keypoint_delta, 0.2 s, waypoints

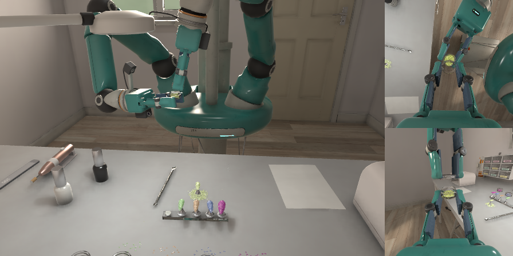R -50 211 649, 88 -14 -45, -45 0 -89, 28. L -36 160 643, -24 97 11, -1 -12 99, 29. Camera 331, -1 41 91, 100 2 0

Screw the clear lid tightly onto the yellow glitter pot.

R500500500487500475512500524 L499513500493500478492494535
